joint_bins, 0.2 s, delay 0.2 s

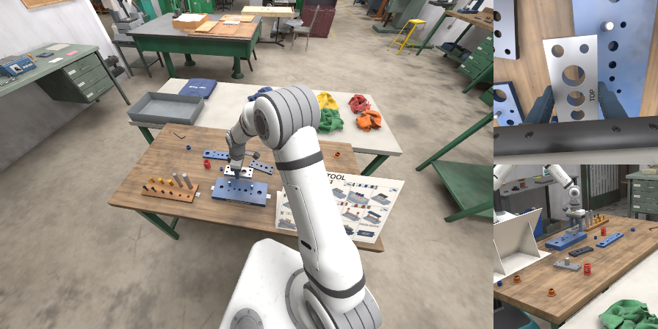R joints -50 42 100 0 39 125, 415 425 94, 0 -1 -100, -96 -26 1, 56. Torso joints 582. Base. Camera -6 183 766, 56 26 -79, 42 -91 0

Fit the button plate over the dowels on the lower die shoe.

124 121 145 128 118 132 106 128 128 128 128
